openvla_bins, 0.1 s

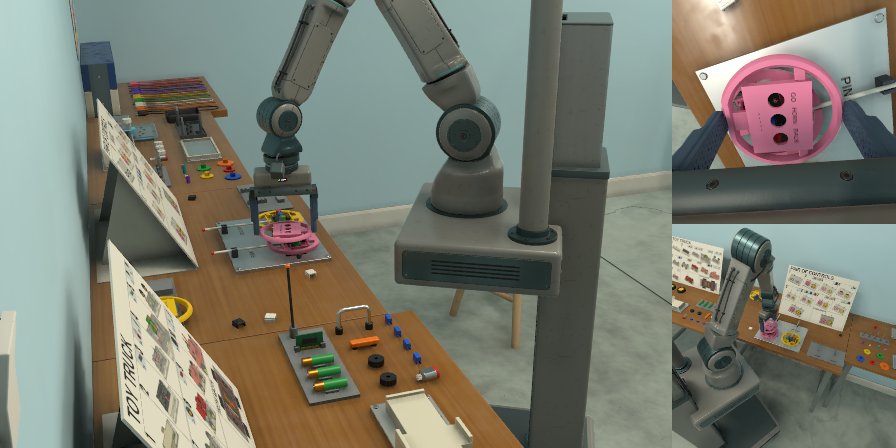R -101 6 1651, 3 93 36, -100 5 -5, 102. Base. Camera 674, -3 -93 -37

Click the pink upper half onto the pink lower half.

131 127 132 128 117 124 215 128 128 128
